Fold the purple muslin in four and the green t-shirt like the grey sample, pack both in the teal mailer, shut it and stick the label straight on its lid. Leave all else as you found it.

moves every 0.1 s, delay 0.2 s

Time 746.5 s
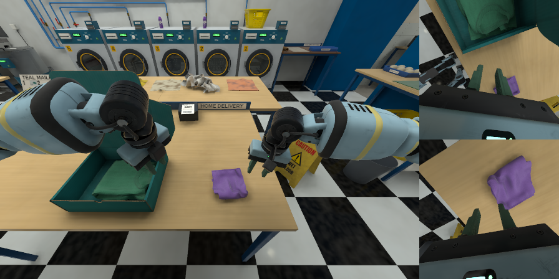C541 R544607323489599502403489520040e616540282 L462584314499599513555490583028e391541287 E500542

R489513505500490498500 L481490492501510501500
R491512505500491498500 L483491493501509501500
R491510503500493498500 L485493494501507501500
R493509503500494498500 L487494494501506501500
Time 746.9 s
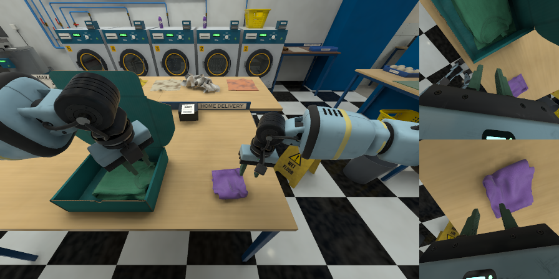C541 R539613326492600501400492504044e608544288 L452579310499599516569489572028e381539278 E500542

R494508503501494499500 L489494495501506501500
R494508502501494499500 L490494496500506501500
R495507501500495499500 L491495496500504501500
R497504501 L494497498500502500500
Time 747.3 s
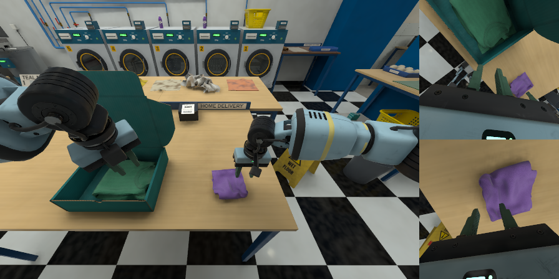C541 R536616327494600501400494495044e605545290 L448577308500599517575489566028e377539275 E500542

L498499499
hold
hold
R500503501
R500506501
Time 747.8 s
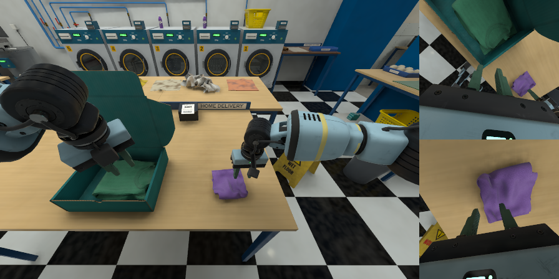C541 R535618327495600500400495492044e603546291 L446575307500599517577489563028e375539272 E500542

R500510500e497501502
R500512500500501499500 Le499497499
R500512501
R500512501500501500500
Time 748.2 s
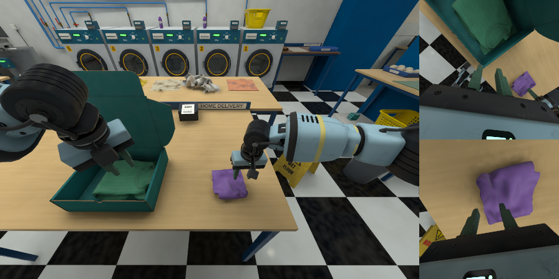C541 R535621327495600500400495492044e602546292 L446575307500599517577489563028e375538272 E500542

R500512501 L500501500
R500507501
R499504500
hold
